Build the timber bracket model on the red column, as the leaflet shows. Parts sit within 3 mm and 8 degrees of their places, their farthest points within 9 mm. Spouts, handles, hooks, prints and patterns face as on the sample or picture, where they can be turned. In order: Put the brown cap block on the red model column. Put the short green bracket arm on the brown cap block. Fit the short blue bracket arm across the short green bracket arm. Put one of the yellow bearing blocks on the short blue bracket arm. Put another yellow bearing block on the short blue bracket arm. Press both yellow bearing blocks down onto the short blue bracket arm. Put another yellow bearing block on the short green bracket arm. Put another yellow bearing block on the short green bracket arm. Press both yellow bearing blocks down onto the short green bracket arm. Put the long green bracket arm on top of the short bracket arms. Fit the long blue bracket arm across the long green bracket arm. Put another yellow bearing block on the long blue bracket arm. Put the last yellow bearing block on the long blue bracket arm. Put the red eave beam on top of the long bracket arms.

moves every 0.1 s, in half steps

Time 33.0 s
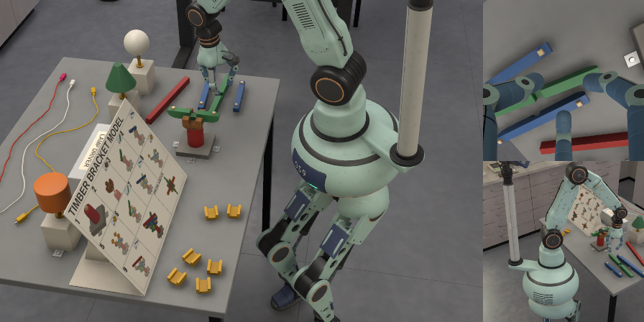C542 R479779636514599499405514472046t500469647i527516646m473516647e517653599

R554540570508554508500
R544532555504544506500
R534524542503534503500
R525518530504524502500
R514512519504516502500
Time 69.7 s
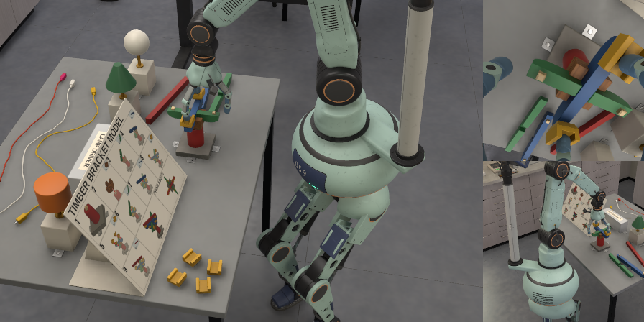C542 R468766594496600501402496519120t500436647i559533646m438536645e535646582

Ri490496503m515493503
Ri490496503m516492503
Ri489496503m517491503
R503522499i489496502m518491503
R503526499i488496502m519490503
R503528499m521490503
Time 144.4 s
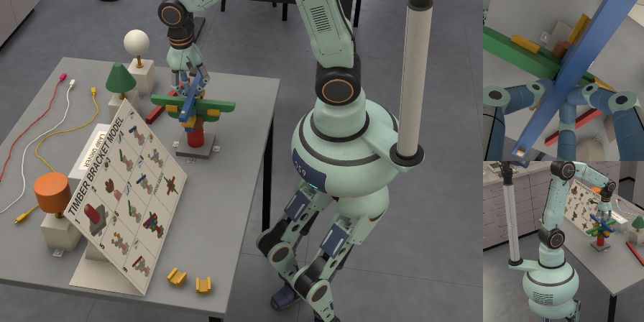C542 R459755596509600498402509517012t500480646i507509642m494509642e527649584

R500502500
hold
hold
R500506500
R500510500
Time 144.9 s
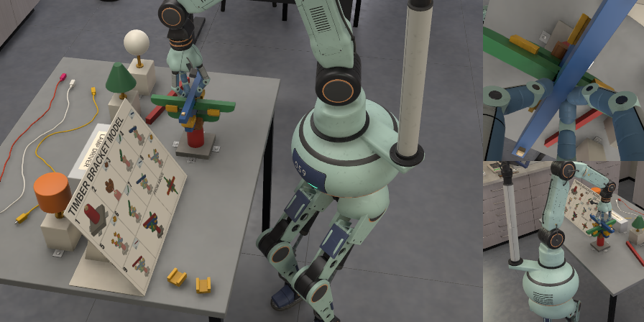C542 R459756596509600498402510517012t500480646i507509642m494509642e527649584

R500512500
R500510500
R500510500
R500506500
hold
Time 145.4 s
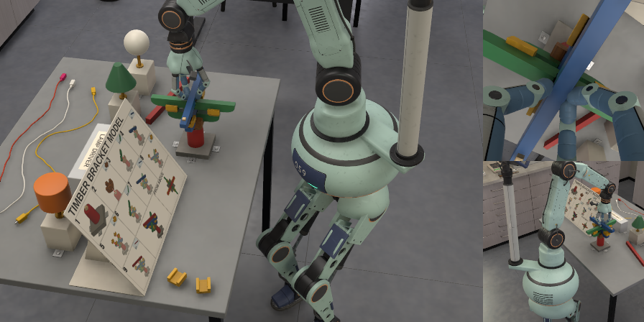C542 R459758596509600498402510517011t500480646i507509642m495509641e526649584

hold
R501506503500502500500
R501510503
R501512503500502500500m509489493
R501510503i490489492
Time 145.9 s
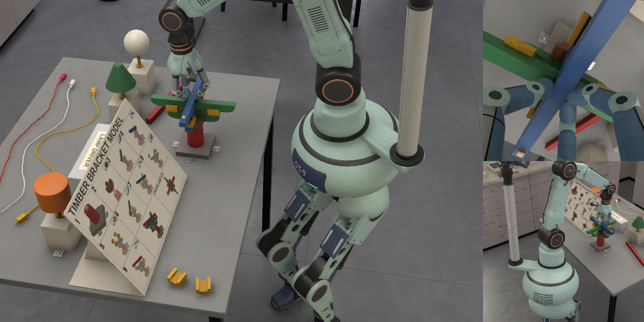C542 R459759596509600498402510518011t500480646i506509642m495509641e525649584

hold
R500504500
hold
hold
R500500500
hold
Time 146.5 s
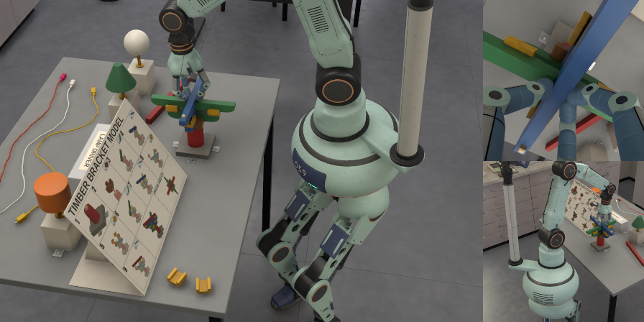C542 R459759596509600497402510518011t500480646i506509642m495509642e525649584

hold
hold
R500500500
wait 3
Rt500512495i494492495m506492495
Rt500504499i499498499m501498499
Rt500499500i502501500m498501500
Rt500497500i504502500m496502500
Rt500495500i507503501m493503501
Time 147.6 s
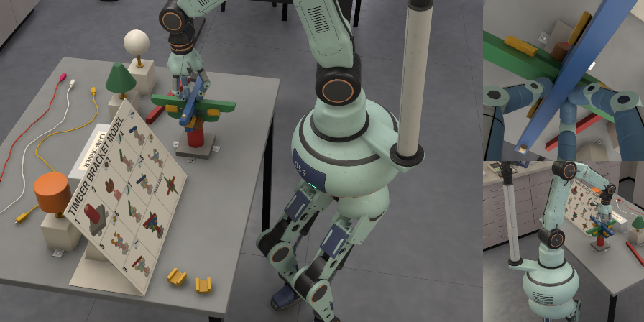C542 R459759597509600498402510518015t500478646i508510642m493510642e525649584

Rt500493500i513504503m486504503
Rt500496500i512503504m487503504
Rt500499500i510502503m490502503
Ri509502503
Ri508502503
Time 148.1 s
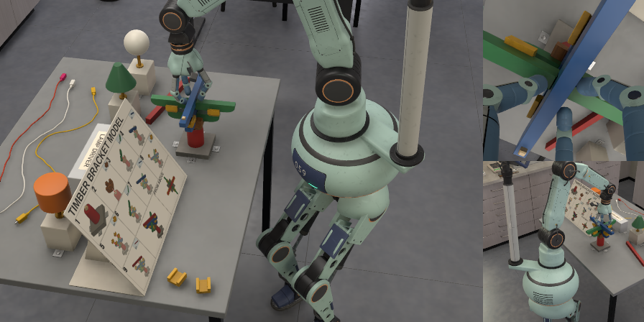C542 R459759597509600498402509518036t500473646i522513646m478514646e525649584

Ri502501501m498500501
hold
Ri499500500
hold
hold
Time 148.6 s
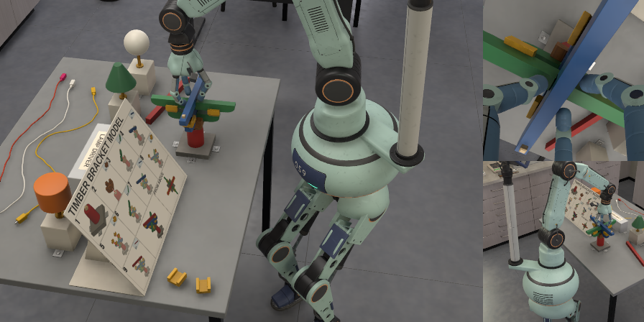C542 R459760597509600498402510518038t500473646i524514647m477514647e525649584

R500496500
R500492500
R500488500
R500486500
R500482500
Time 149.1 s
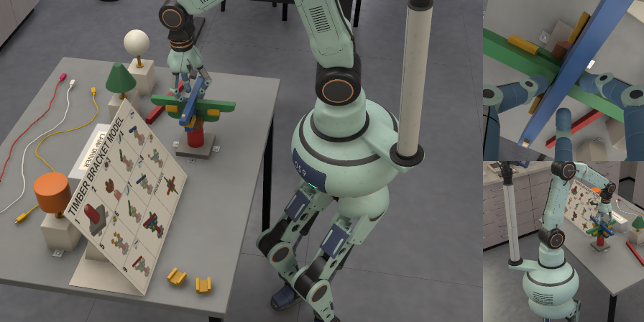C542 R459757596509600498402509518038t500473646i524514647m477514647e526649584

R500480500t500504500i496497500m504498500
R502484501501500503500
R504490500502500505500t500504500i496497500m504497500
R505496498503498508500t500504500i495498500m504497500
R504502500503498510500t500504500i495498500m504497500
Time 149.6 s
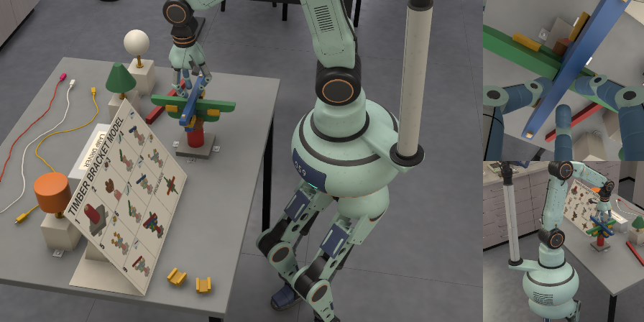C542 R460754596505600499402505518027t500479646i518511647m481510647e531648583

R504504500501498507500t500504500i495498500m504498500
R502504501500500504500t500504500i496497500m505498500
R502504501500500504500t500504500i496497500m505498500
Rt500504500i496497500m505497500
Rt500504501i495497500m505497500
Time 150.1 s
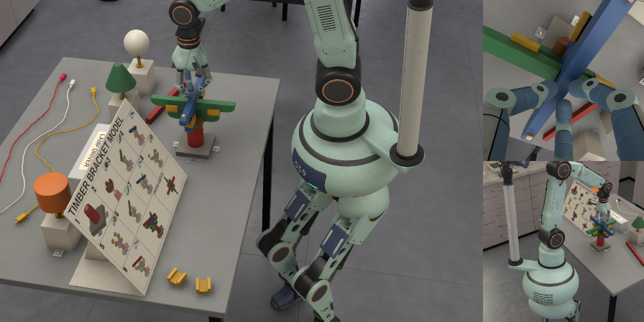C542 R460755597500600500402500517013t500485646i512507647m488507647e533647583

Rt500504501i495497500m505497500
Rt500505500i495497500m505497500
Rt500506500i495497500m505497500
R501502498t500506500i495497500m505497500
R501506498t500505500
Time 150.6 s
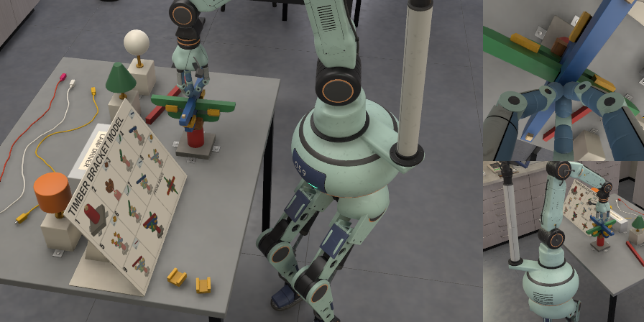C542 R460755596500600500402500517000t500492648i507504648m493504648e533647583

R500510500t500505497i493496496m507496496
R499514497t500506497i492496496m508495496
R501518498502500501500
R501520498
R503520499500500500500t500516492i480489487m519489487
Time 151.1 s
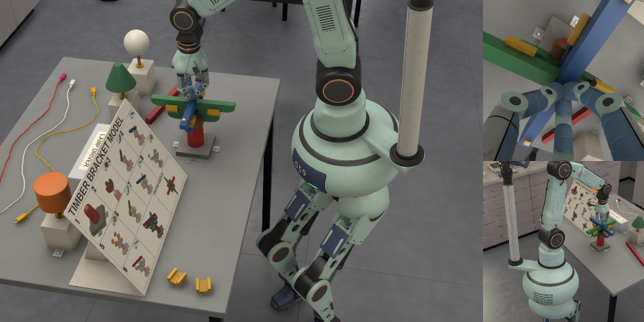C542 R460758596500600501402500517000t500492647i506503648m494503648e532647583

R502520501t500524484i470483475m529483475
R500518500t500527481i466481469m533481469
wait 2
R502512501
R502502501
R503486499i468482471m532482471
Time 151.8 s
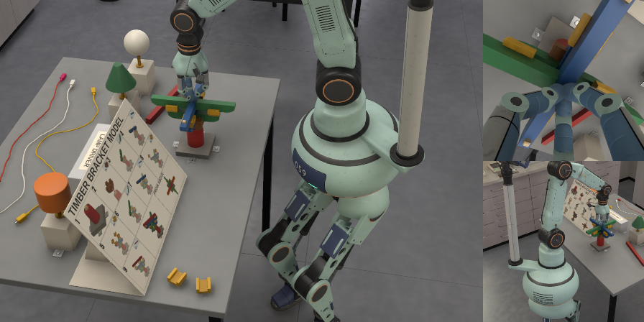C542 R460759596500600500402500517000t500494647i505503647m495503647e532647583

R503462486500502500500t500513489i480489482m520488482
R508446471t500489498i505503496m495503496
R515458441500506500500t500471501i524514500m476514500
R522482414498508499500t500475501m474516501
R526510396498510499500t500480502i521513503
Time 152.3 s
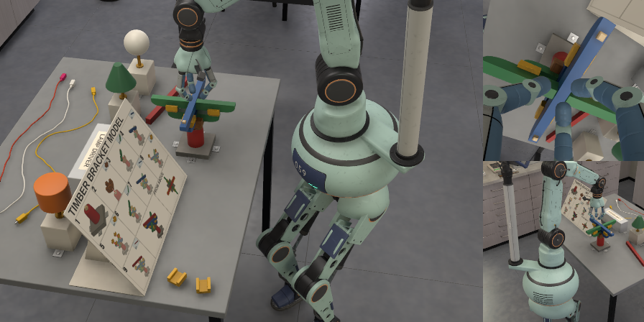C542 R463750584499600500402499521035t500471647i521511646m479512646e540645581

R528530386498510499500
R529540382498510499500t500497500
R528544384498512499500
R525546383498512499500
R519548380498510499500
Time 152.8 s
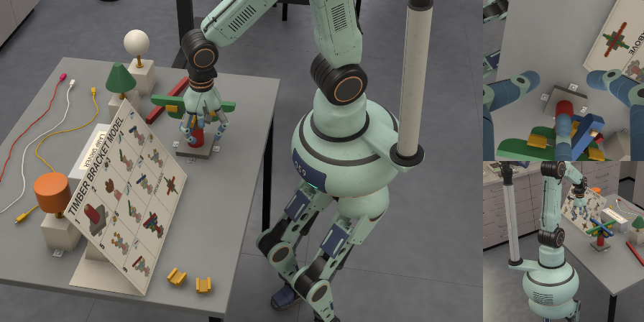C542 R471759553500600501405499531056t500464647i531518647m469518646e537646578

R510548381498510499500
R501548382498512499500
R493548380496512498500
R484548381496512500500
R477546382497512501500
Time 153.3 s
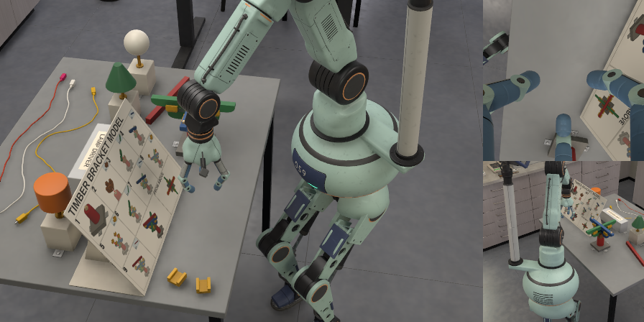C542 R471772521500600501409500541056t500464647i531518647m468518646e523654563

R471546382497510501500
R465546386497510501500
R462548387498510499500
R462546392498510499500
R466542399497510501500
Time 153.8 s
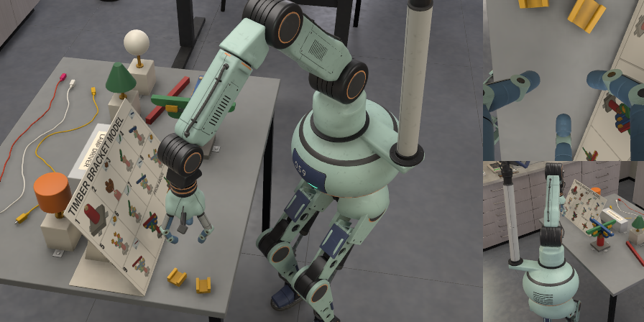C542 R462784490501600501413500550056t500464647i531518647m468518646e510671543

R472534415497508501500
R477528434497506501500
R484520455497504501500
R490512472
R495506487499502502500
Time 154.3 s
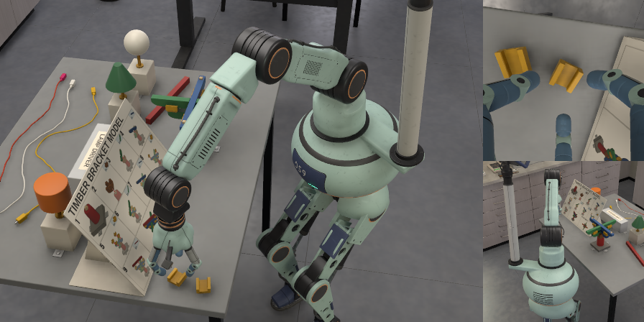C542 R457790474500600500416500554056t500464647i531518647m468518646e505684532

hold
hold
hold
R498512504500496500500
R498528506500492500500
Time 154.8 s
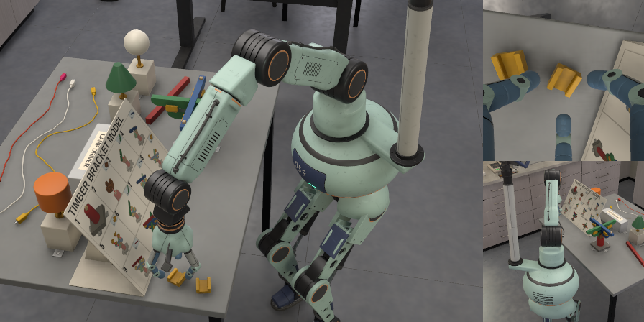C542 R457793474500600500415500553056t500464647i531518647m468518646e505685532

R498542506500492500500
R498550504498494499500
R499540502
R500524500500498500500
R500512500
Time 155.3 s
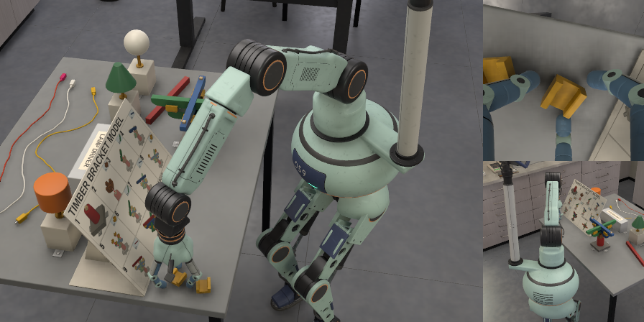C542 R457802475500600500413500549056t500464647i531518647m468518646e503690530

hold
hold
hold
Rt500512500i489494499m510494500
hold
Rt500511500i490494500m510494500
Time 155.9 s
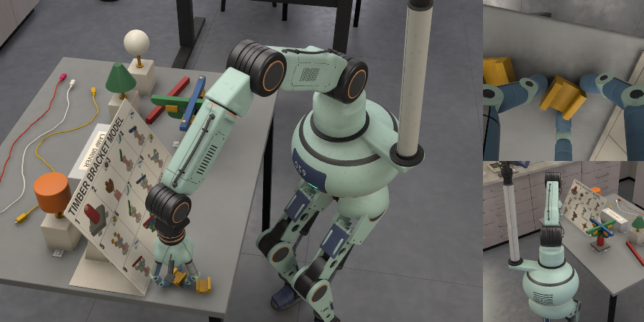C542 R457802475500600500413500549038t500474647i523513647m475514647e503690530

Rt500503499i496498499m504498499
Rt500504498i493496497m507496497
Rt500505497i491495495m509495496
Ri491496496
Rm508497497
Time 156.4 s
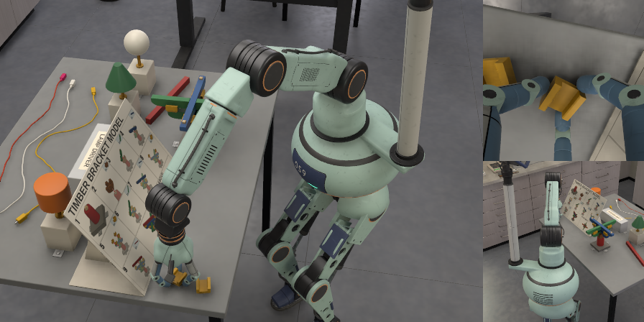C542 R457802475500600500413500549034t500476646i522512646m476513646e503690530

Ri492497497
hold
hold
R500486500
R499474502
R503464510
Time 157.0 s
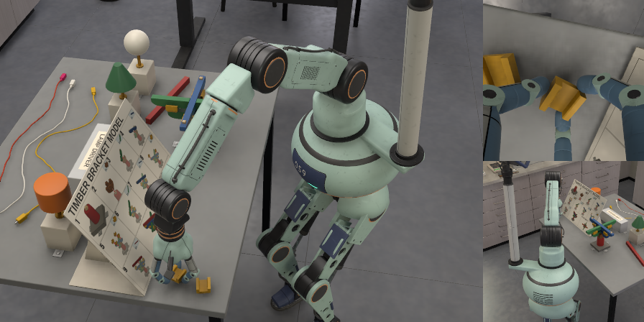C542 R456799475500600500413500549034t500476646i522512646m476513646e503689531

R508462523
R515458547500496500500
R523458575500494500500
R531456599500494500500
R534456611503492499500
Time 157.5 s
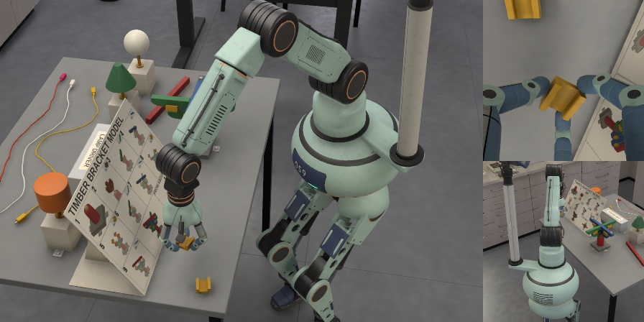C542 R462787493499600499411500546034t500476646i522512646m476513646e509673542

R536456617503492499500
R537456619502492501500
R537458619502492501500
R536458618503492499500
R531458619503490499500
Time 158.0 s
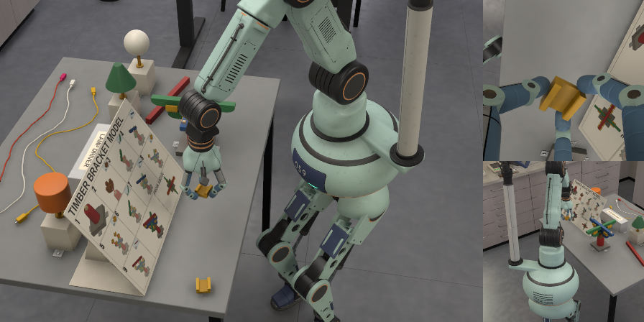C542 R472775526499600499408499538034t500476646i522512646m476513646e522655562

R526458621503490499500
R520458621503492499500
R512456624503492499500
R504458623503492499500
R495458623503492499500
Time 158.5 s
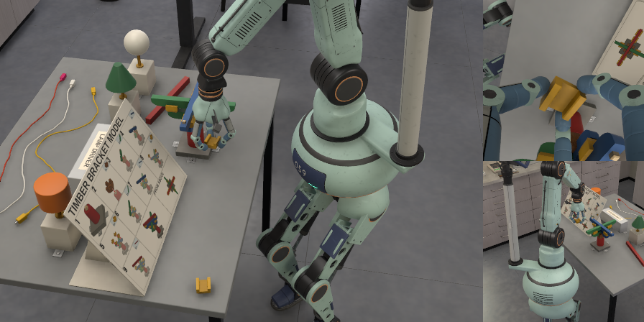C542 R475764559499600499405499531034t500476646i522512646m476513646e539646578

R488456625503492499500
R482456622504490502500t500504499i491498497m509497497
R478456623504490502500
R477458625504492500500
R476458626503492499500
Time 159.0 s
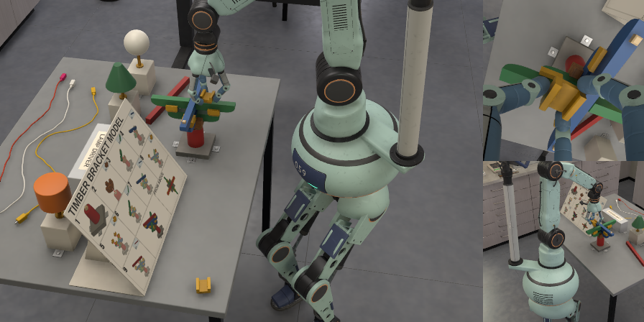C542 R470753592499600499403499523035t500476646i522512646m476513646e545645581

R476462622503492499500
R477472618504492502500
R480488606504492502500
R484510582
R488528556503496499500
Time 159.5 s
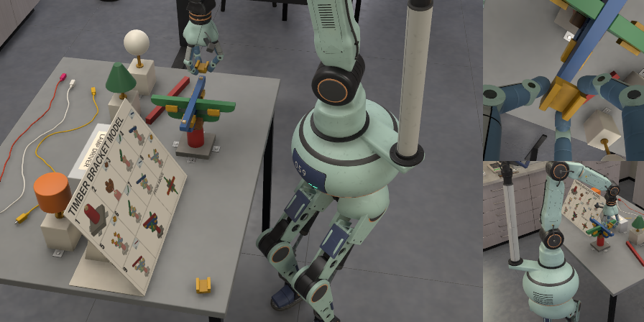C542 R466750618498600500401498517035t500476646i522512646m476513646e537646585

R492534529
R495528511
R499514502
hold
hold
R499504497
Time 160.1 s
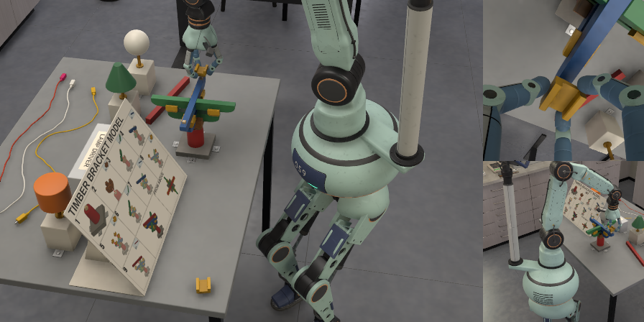C542 R465754621499600500401498516035t500476646i522512646m476513646e533647587

R499510497
R498510499
R497508501
hold
Ri492497497m510498497
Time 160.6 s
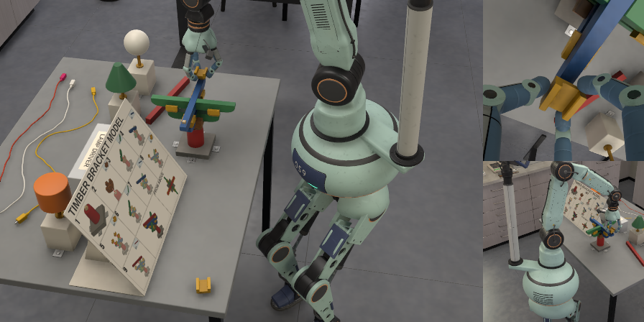C542 R464757620499600500401499516035t500476646i522512646m476513646e531647587

hold
hold
R500502500i491497497
R500506500t500503499
R501506498
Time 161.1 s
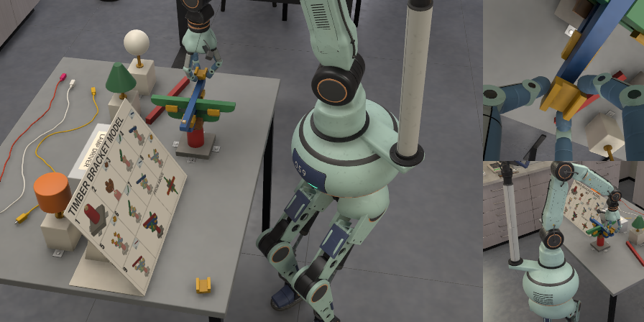C542 R465757620499600501401498516035t500476646i522512646m477514646e531647587

R501504498
R500502500
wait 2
Rt500502499i493498497m507497497
Rt500501499i498499499m502499499
Rt500499500i501501500m499501500
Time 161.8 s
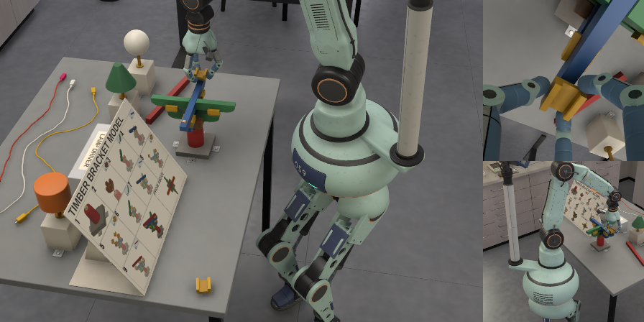C542 R465758620499600501401498516036t500476646i523512646m476514646e531647587

Rt500497500i503502500m497502500
Rt500495500i504503500m496503500
Rt500492500i506504500m494504500
Rt500493501m497502501
hold
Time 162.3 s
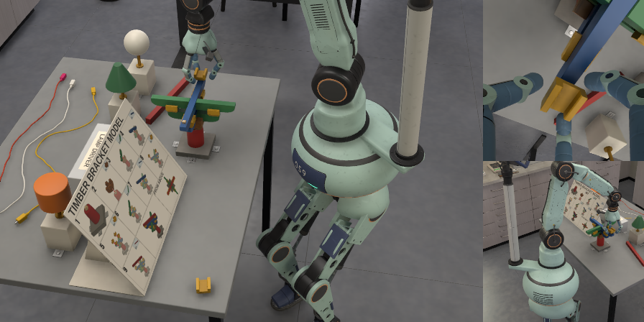C542 R465758620499600500401499516051t500467646i529517646m471517647e531647587

hold
hold
R500486500
R501472498
R502456494500502500500
R505448483500504500500t500498500i501501501m498501500
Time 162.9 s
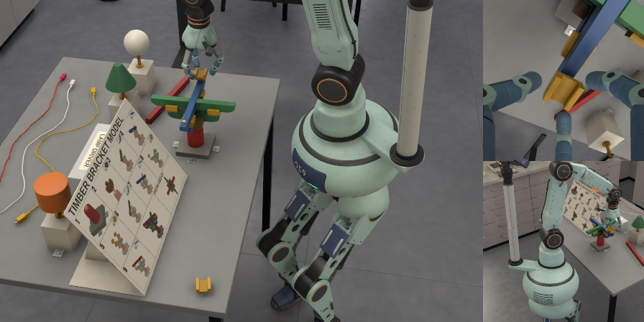C542 R465752620498600501401498516052t500466647i530517646m471517647e534646586

R513460453500512500500
R519480421500520500500i501501500
R527504399498526499500
R532522386498530499500
R532534379498530499500
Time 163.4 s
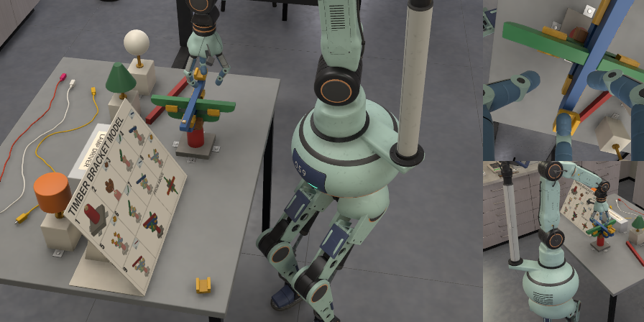C542 R471749598499600501406498535055t500464647i531518646m469518647e546644581

R533538377497530501500
R532540381496532500500
R532540381496532498500
R530540380496530498500
R524540378496530500500
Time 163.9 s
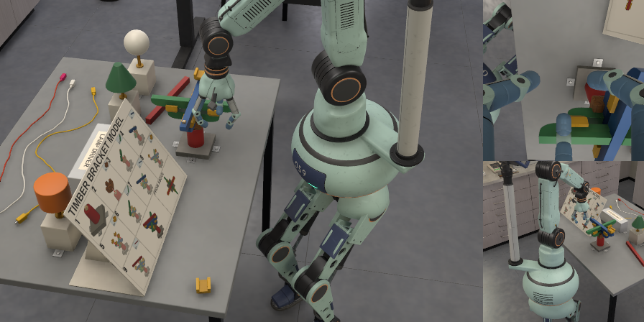C542 R479759566499600502420498560055t500464647i531518646m469518647e548644582

R519542374496532500500
R512540375496532498500
R503540376496532498500
R498542374496532498500
R491540375496530498500
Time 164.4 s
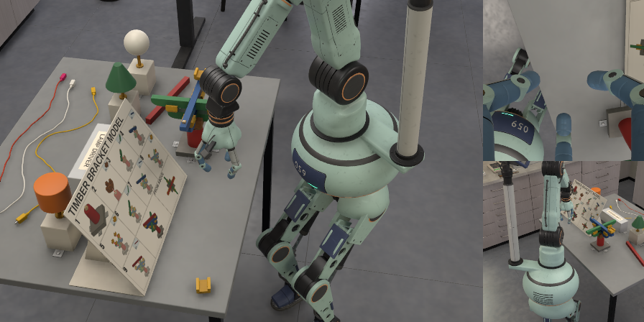C542 R482770533499600501441499581056t500464647i531518646m469518647e534648572

R485540375496532498500
R478542374497532501500
R476542375497530501500
R476540375497530501500
R476540380496530498500
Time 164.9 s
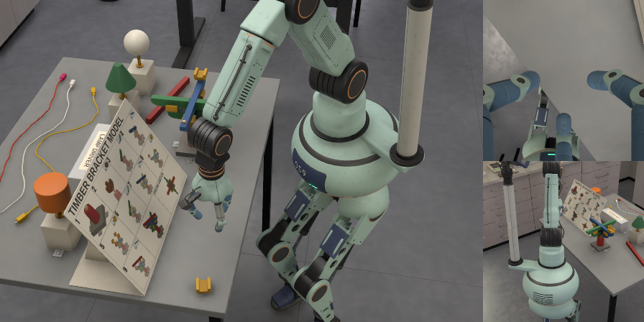C542 R477780499500600501467499594056t500464647i531518646m469518647e520661550

R477540382496530498500
R479538388497528501500
R481532405497524501500
R484526424497520501500
R488518450497514501500
